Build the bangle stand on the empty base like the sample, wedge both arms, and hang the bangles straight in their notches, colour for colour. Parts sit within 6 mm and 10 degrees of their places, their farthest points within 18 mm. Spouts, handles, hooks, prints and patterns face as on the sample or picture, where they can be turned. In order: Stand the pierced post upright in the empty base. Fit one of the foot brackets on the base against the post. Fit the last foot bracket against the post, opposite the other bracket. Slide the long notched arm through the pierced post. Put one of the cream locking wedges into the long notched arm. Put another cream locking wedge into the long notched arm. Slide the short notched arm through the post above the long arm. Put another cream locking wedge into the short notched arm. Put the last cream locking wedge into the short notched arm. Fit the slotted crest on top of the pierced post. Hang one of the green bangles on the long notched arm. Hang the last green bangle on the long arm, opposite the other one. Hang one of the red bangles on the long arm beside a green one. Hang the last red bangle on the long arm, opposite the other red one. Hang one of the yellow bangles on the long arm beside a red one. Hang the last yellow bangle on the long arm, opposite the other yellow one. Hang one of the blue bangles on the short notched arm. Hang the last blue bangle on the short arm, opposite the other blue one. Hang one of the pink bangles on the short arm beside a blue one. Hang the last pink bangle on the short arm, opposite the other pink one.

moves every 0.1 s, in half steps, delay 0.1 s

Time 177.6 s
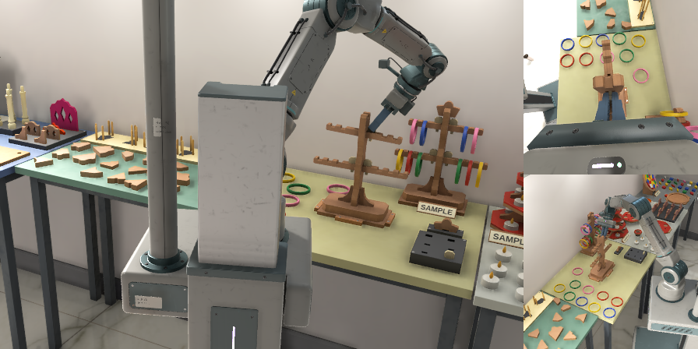C522 R579616620451584522540500592004e537535565

hold
hold
R498514500496500496500
R498508500495500492500
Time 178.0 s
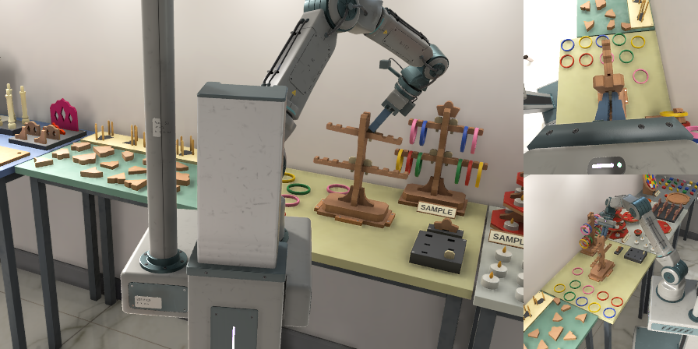C522 R579616620450584522540499592004e538535565

R498502500
R498498500496500494515
hold
hold
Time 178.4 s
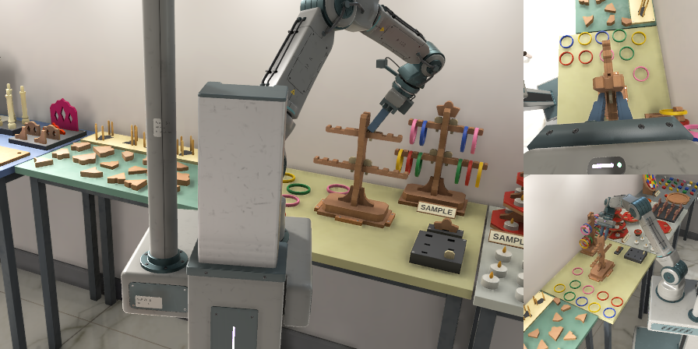C522 R578615620454586520540500592019e536534565

hold
R502496500
R508482497
R519468489498500498500
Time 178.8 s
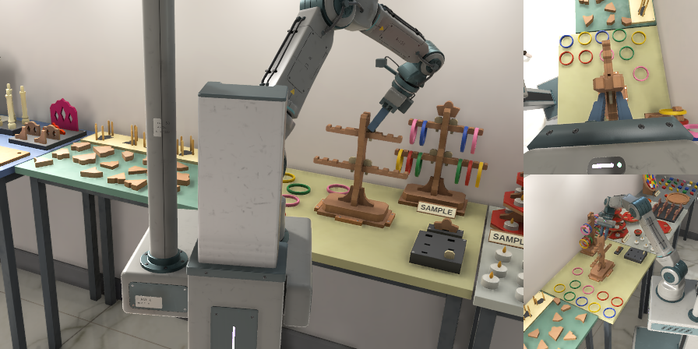C522 R579615620454587520540500592019e535534564

R536460472495500490500
R545464455491500483500
R549492433492500477500
R548526417490500475500
